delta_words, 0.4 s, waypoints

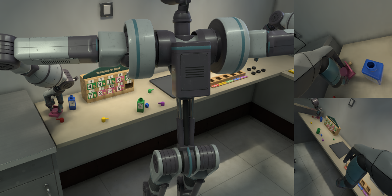R 601 571 1521, 0 100 -1, -85 0 52, 44, tips 21 13 153, 21 102 155, 9 54 93. L -518 862 1374, 0 100 -1, 93 -1 -38, 22, tips 22 -28 153, 23 -85 155, 9 -56 79. Camera 897, 1 49 87, 100 -2 0

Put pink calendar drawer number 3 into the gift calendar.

R right 0 open 1t500499500i500500500m500500500 L near 1 open 7t500504500i499494500m500500507
